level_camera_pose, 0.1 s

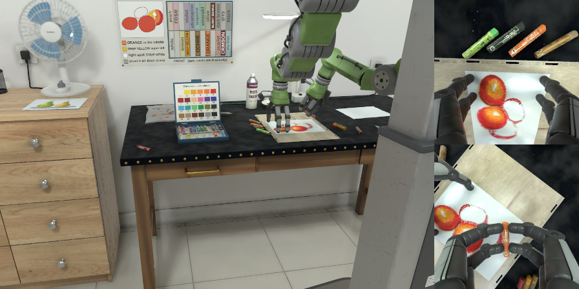R 387 461 1430, -25 94 22, 66 0 75, 5, tips 18 -12 130, 18 10 131, -18 10 131, -18 -12 131. L 252 488 1371, 0 100 0, -17 0 99, 112, tips 18 64 147, 18 -64 147, -18 -63 147, -18 63 147. Base. Camera 506, 0 39 92, 100 0 0
R597615608475594522566500575005t500500500i500500500m500500500r500500500 L563622593500600500483500599112t500500500i500500500m500500500r500500500 B500500500

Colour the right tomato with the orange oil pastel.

R591615606466592519550500587000t500507496i500488492m500487492r500512492 L563623593500600500483500599113t500500499
